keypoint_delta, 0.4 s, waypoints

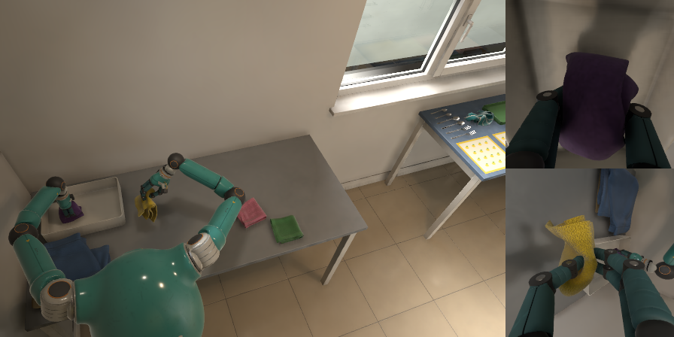R -392 1336 950, -60 75 -28, -68 -66 -32, 7, tips 0 -15 144, 12 11 147, -12 9 146. L -783 1507 962, -5 100 6, -35 -7 93, 5, tips 0 15 144, 12 -7 146, -12 -6 145. Base. Camera 1567, 5 76 65, 100 -7 0

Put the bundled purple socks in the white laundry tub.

R500500500495496497505505502t500513494i500487495m500489495 L475518492502500496499500505t500490496i500507497m500507497 B500500500
